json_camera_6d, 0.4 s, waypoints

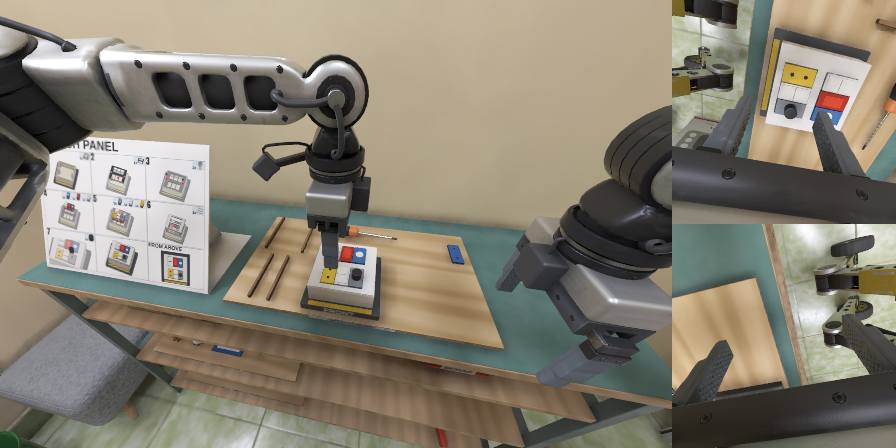R 234 121 275, 0 79 61, -18 60 -78, 107. L -1 32 353, 0 79 61, 18 -60 78, 60. Base. Camera 1207, 0 -79 -61
{"right": {"position": [0.234, 0.121, 0.275], "rotation": [0.983, 0.112, -0.143, -0.182, 0.601, -0.778], "gripper": 0.107}, "left": {"position": [-0.001, 0.032, 0.353], "rotation": [-0.983, -0.110, 0.146, 0.183, -0.602, 0.777], "gripper": 0.060}, "base": [0.000, 0.000, 0.000]}

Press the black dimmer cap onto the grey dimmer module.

{"right": {"position": [0.234, 0.121, 0.275], "rotation": [0.983, 0.113, -0.144, -0.183, 0.603, -0.777], "gripper": 0.107}, "left": {"position": [-0.087, 0.026, 0.319], "rotation": [-0.983, -0.112, 0.145, 0.183, -0.599, 0.779], "gripper": 0.060}, "base": [0.000, 0.000, 0.000]}
